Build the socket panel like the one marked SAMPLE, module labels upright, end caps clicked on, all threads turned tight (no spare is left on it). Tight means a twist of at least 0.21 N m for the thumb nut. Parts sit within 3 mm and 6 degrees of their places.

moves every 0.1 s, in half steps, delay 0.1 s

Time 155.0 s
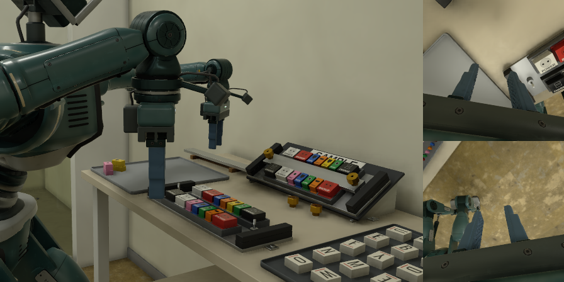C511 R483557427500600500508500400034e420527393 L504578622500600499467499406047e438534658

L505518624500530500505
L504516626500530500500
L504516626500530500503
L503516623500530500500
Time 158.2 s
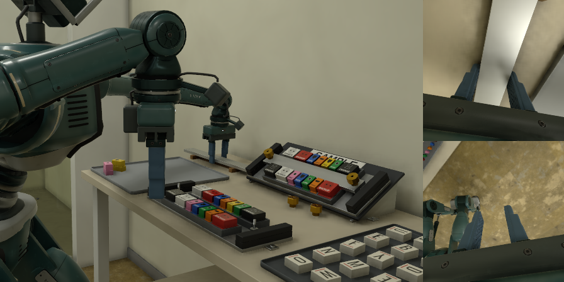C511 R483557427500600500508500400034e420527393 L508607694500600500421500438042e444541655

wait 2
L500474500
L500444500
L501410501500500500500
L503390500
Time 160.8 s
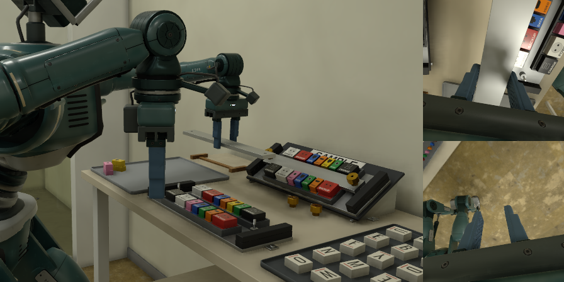C511 R483557427500600500508500400034e420527393 L511573586500600501419500442042e464532643

L501502375
L501510387
L501534422
L501558457499502499500
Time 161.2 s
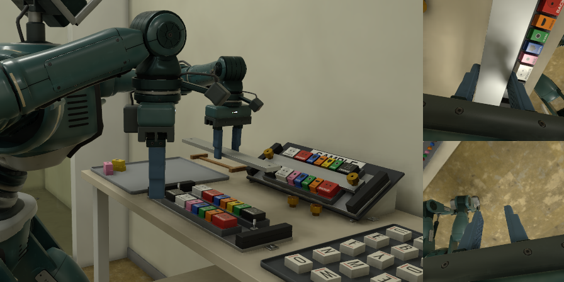C511 R483557427500600500508500400034e420527393 L511576564500600501418500443042e477534629

L499572486
L500572497
L499564501
L499552501e497518500
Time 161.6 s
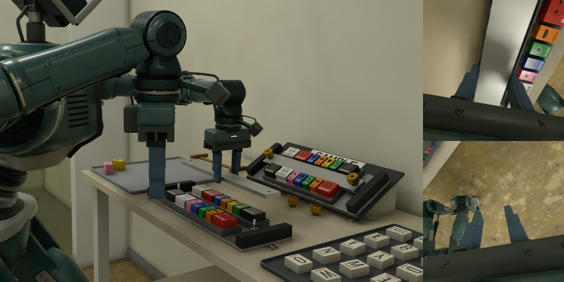C511 R483557427500600500508500400034e420527393 L511591562500600500418500443042e477541628

L499530501e497506503
hold
hold
hold
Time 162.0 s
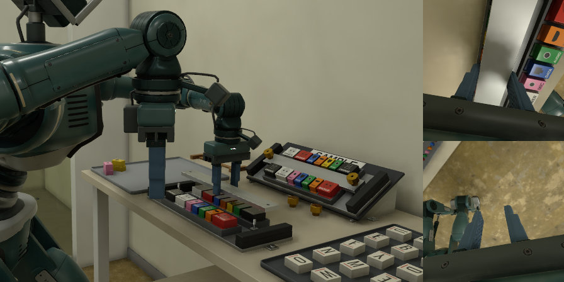C511 R483557427500600500508500400034e420527393 L511595562500600500418500443042e476542628

hold
L503508500
L506522500
L503526500
L501520499
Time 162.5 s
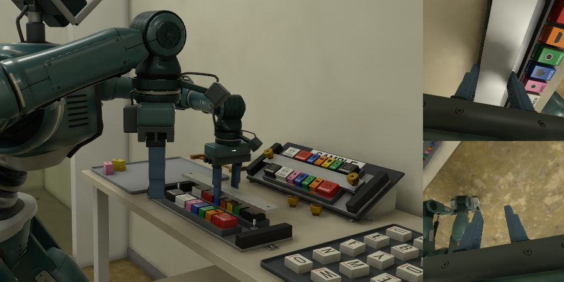C511 R483557427500600500508500400034e420527393 L512598562500600500418500443042e476543628

L500510500
hold
L500498500501500501500
hold
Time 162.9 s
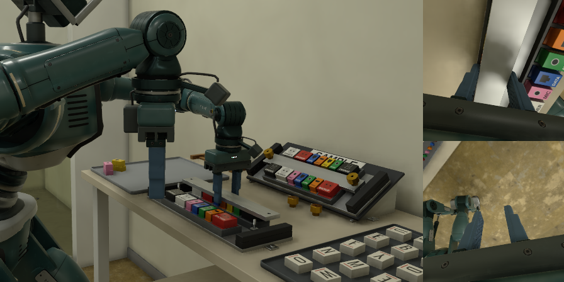C511 R483557427500600500508500400034e420527393 L512600562500600500418500443042e476544628

hold
R500500500500500500522 L499500501500500500514
hold
hold
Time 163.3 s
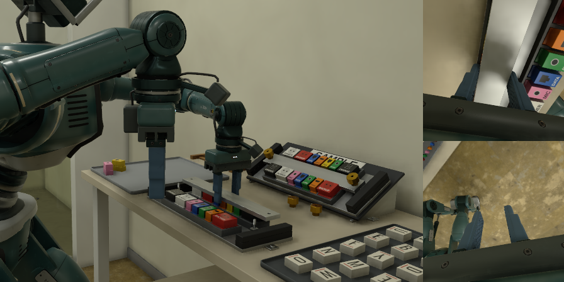C511 R483557427500600500508500400043e420527393 L512600562500600500418500443049e476544628

hold
R502500504500498500500 L500498500
R511504521500488500500 L500476500
R522510544500474500500 L497452506
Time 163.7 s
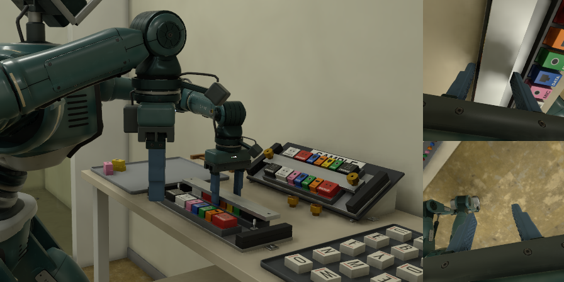C511 R483557428500600500509500400056e422526393 L512600562500600500418500443056e477543628

R535518574500458500500 L481442529
R548522596500446500500 L463450558
R554524610500438500500 L445470583
R555526614500434500500e601454544 L436488596
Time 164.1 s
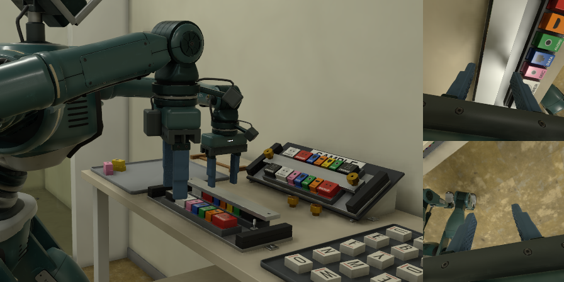C511 R491561444500600500540500408056e437519398 L507589570500600500418500443056e469539638

R557526615501432499500 L432498597
R557526615501434499500 L437502592
R557526615501434499500 L453508568
R558526617501434499500 L471514544
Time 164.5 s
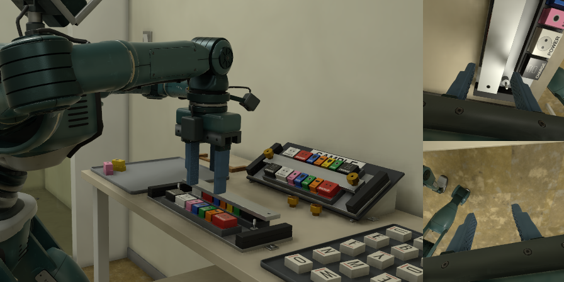C511 R502566467499600500577500437056e459513410 L493589589500600500418500443056e451537652

R560526615501432499500e591492590 L485512519
R560528615501434499500
R558526614501434499500 L500500500
R557526615501434499500
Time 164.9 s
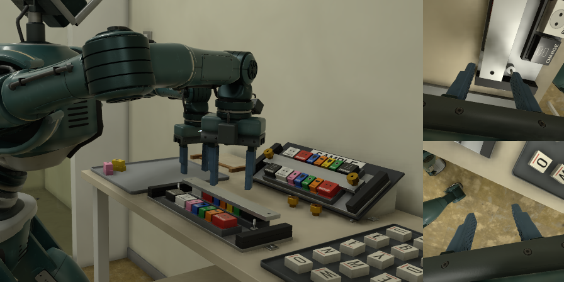C511 R514572491499600500598501480056e476513430 L490591593500600500418500443056e448538654

R557526615500434497500
R560526615500432497500
R558526614501434499500
R555528605501438499500
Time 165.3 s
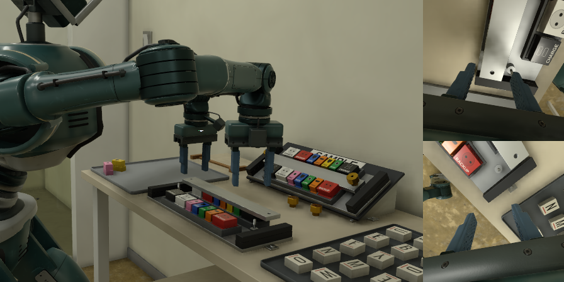C511 R525578515499600500596501527056e487518454 L491591593500600500418500443056e448538654

R543542583501452499500
R530554555501468499500
R518558525500484497500
R509552508500494497500
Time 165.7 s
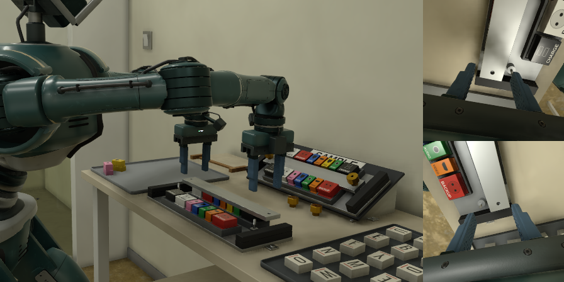C511 R533587531499600500583501555056e490526470 L491591593500600500418500443056e448538654

R503532500
hold
R501500499500500500500
hold
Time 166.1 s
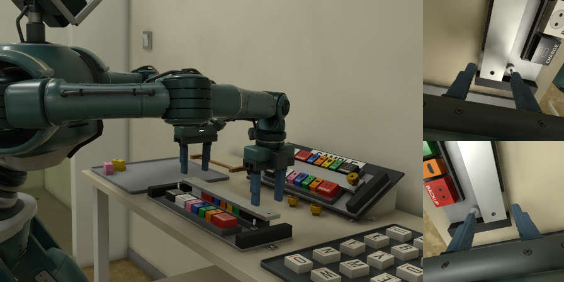C511 R533593531500600500583500556056e490528470 L491591593500600500418500443056e448538654

hold
R497518497500500500494 L499520501500500500494
R496536496 L497540503500498500500
R497542497 L499544501
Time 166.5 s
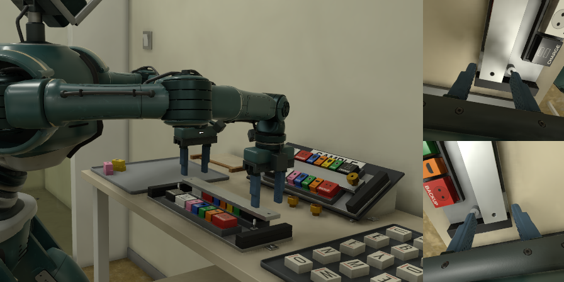C511 R533596531500600500583500556050e490530470 L490594593500600500418500443050e447539654

R500534500 L500536500
R500524500 L499522499
R500512500 L500512500
R500504500 L500504500
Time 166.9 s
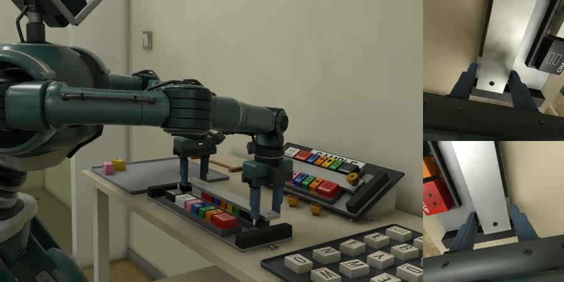C511 R533602531500600500583500556050e490532470 L490600593500600500418500443050e447541654

L500502500
hold
R500500500500500500482 L500500500500500500482
hold
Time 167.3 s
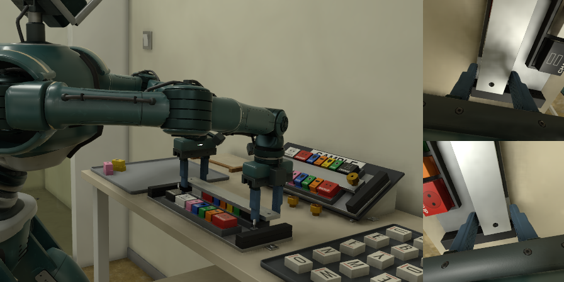C511 R533602531500600500583500556047e490533470 L490600593500600500418500443049e447541654

hold
hold
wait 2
R500494500 L500496500
R500486500 L500486500
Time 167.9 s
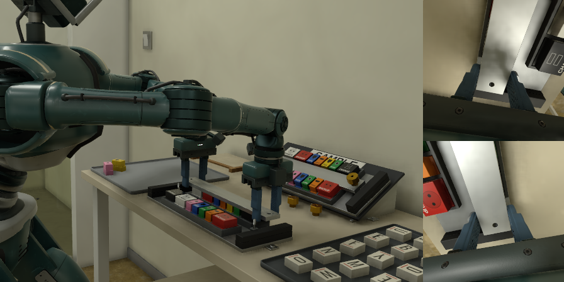C511 R533602531500600500583500556042e490532470 L490600593500600500418500443042e447541654

R494482497 L496480496
R484484491e499480480 L485482489e500498500
R475490483 L475490483e501494499
R468494479 L469496477e501492501
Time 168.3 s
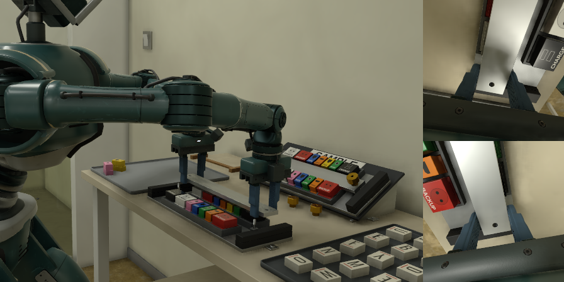C511 R530599529500600500583500556042e490529466 L488597591500600500418500443042e447540654

R468498479 L468496479
R472498483 L474498481
R481498488 L482498487
hold
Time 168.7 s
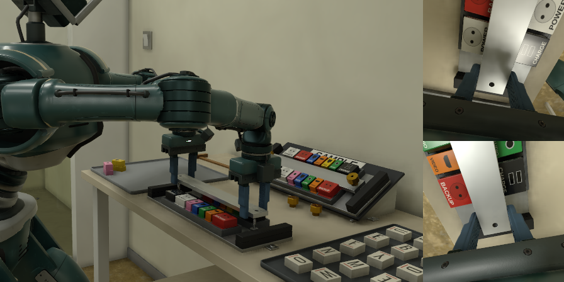C511 R524599525500600500583500556042e489528460 L482597587500600500418500443042e448539654

hold
L500500500
hold
R500502500 L500500500
R501506499 L501504499
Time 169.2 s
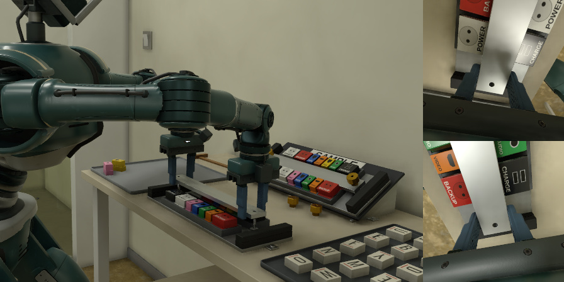C511 R524599525500600500583500556042e489528460 L482597587500600500418500443042e448539654

R501510499 L501508499
R501512499 L501512499
R501512501 L500512500
R500512500 L500512500
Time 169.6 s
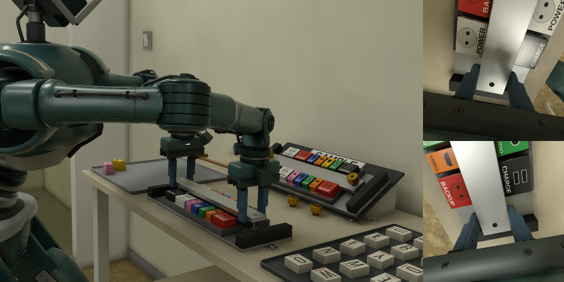C511 R525601525500600500583500557042e490529460 L482599587500600500418500443042e448540653

R500510500 L500508500
hold
L500500500499500499500
hold
hold
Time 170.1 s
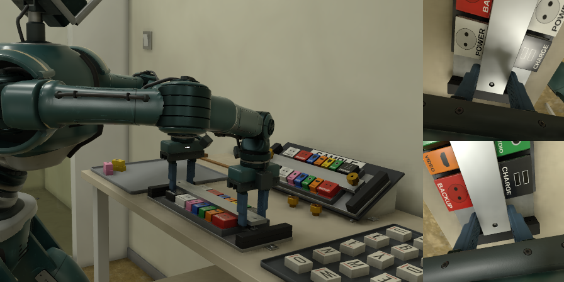C511 R525603525500600500583500556042e490530460 L482601587500600500418500443042e448541653

R500508500 L500506500
R500516500 L500514500
R500520500 L499518499
R501516499 L499516499
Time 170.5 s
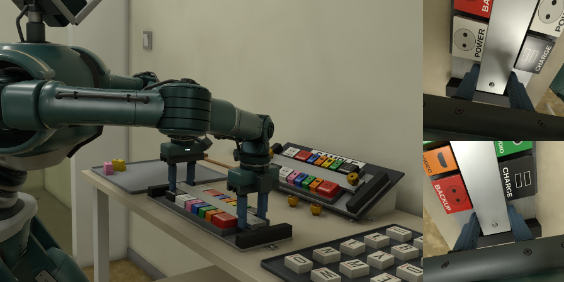C511 R525605525500600500582500557042e490532461 L482604587500600500418500443042e448542653

hold
R500502500 L500502500
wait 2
R500504500500500500512 L500502500500500500512
hold
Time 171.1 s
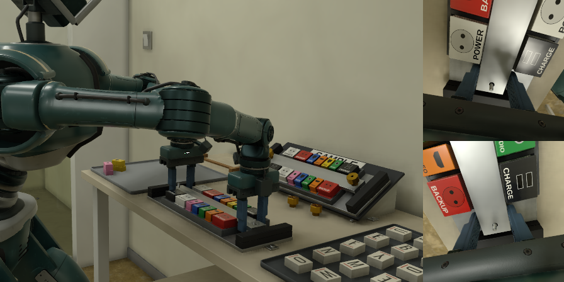C511 R525606525500600500582500557043e490532461 L482605587500600500418500442045e448542653

hold
hold
R500484500 L500486500
R500458500 L500462500
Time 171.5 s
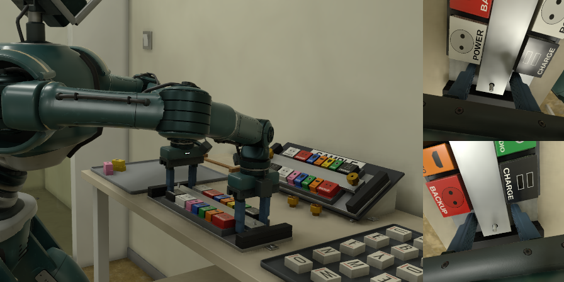C511 R525606525500600500582500557054e490532461 L482604587500600500418500442054e448542653

R500426497 L507434498500498500500
R497404494 L517414499500492500500
R489400479 L544424497500474500497
R477408451 L582454494500450500500
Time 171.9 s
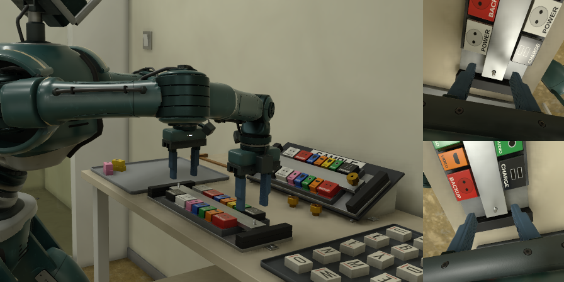C511 R524588523500600500582500557054e489523457 L486589587500600500423500436051e450538653

R467426421 L613484490501434501500e566496458
R458448398 L623498488501428501500e570498451
R450464386 L625502488501426499497e566496449
R449474382e439486389 L626504491503424497500e564502442
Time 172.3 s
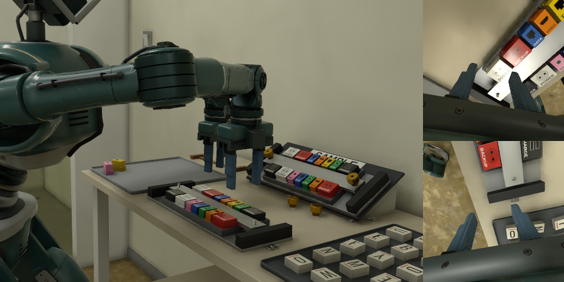C511 R516576504500600500582500557054e481516437 L510587585499600500462499407048e464537643

R449472382 L627500489503424497500
R449472382 L627502489503424497500
R449472382 L627502489503426497497
R447472380 L626504491501426496500
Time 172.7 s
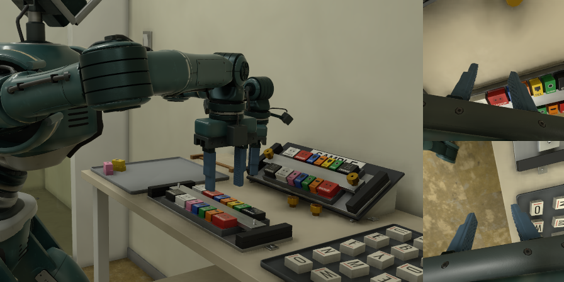C511 R505570480500600501582499557054e465515416 L536586583499600500515500401045e477537628

R447472380 L614510491501432496500
R449472382e395512431 L597524492501442499500
R450472383 L568536495501460499500
R449472382 L534546499503480497500
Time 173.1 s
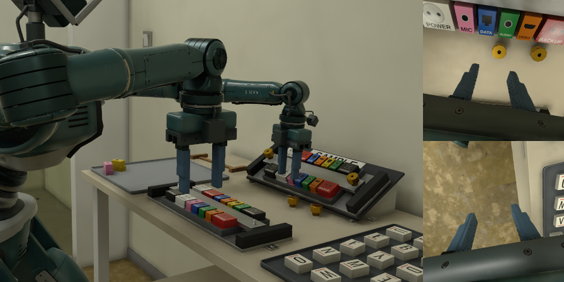C511 R495564456500600501582499557054e444519400 L556590581499600499553500415045e487538609

R447472383 L511540502503492497500
R450472386497500500500 L504522501
R458476401
R467482423 L500502500
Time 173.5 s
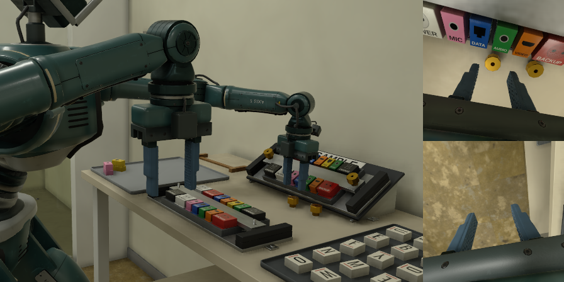C511 R485558433501600500582499557054e425526394 L557595581500600500556500417045e487540607

R480490454
R492496479
hold
hold
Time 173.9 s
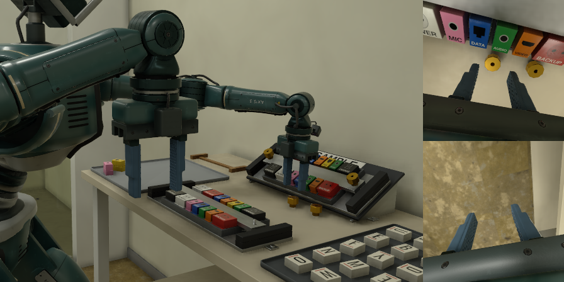C511 R482557427500600500582500557054e420528393 L557595581500600500556500417045e487540607

hold
L500512503500482500500
L500526503500466500500
L499536501500466500500
L500538500500476500500
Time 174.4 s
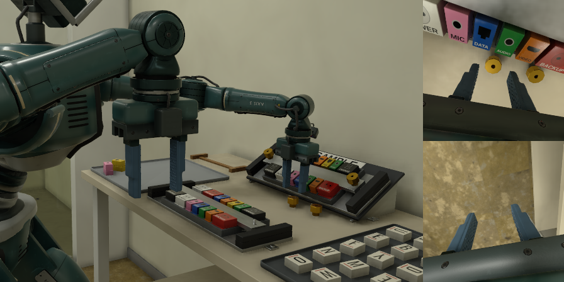C511 R482557427500600500582500557054e421528393 L557599581500600500568500427045e487542607

L500540500500486500500
L500536500500494500472
L500522500
hold
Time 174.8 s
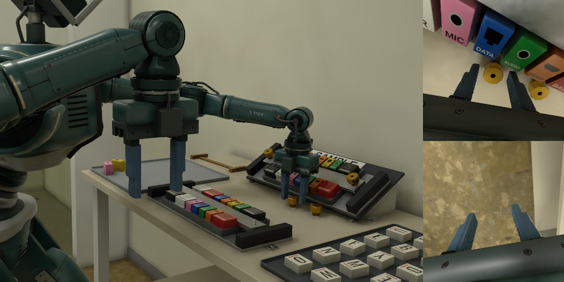C511 R482557427500600500582500557054e421528393 L557606582500600500574500433036e487545606

hold
hold
hold
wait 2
L500474500
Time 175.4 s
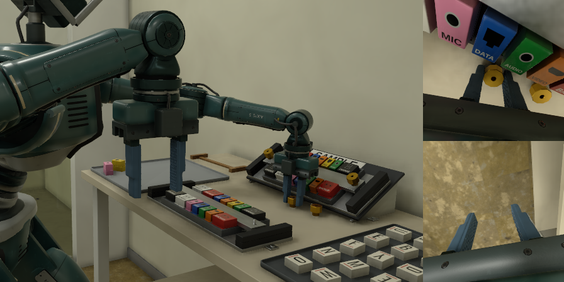C511 R482557427500600500582500557054e421528393 L557607582500600500574500433029e487546606

L500444500
L500412500
L496398502
L481396512
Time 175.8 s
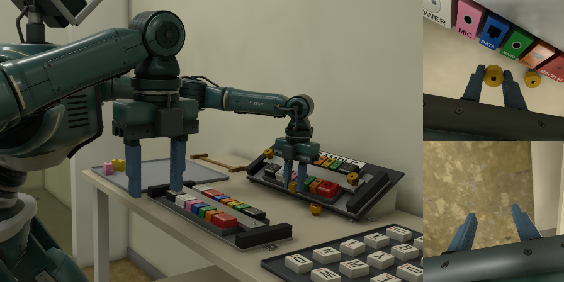C511 R482557427500600500582500557054e421528393 L557591582500600500574500433029e487538609

L460404526
L431424545500500500500
L410444556
L399458565
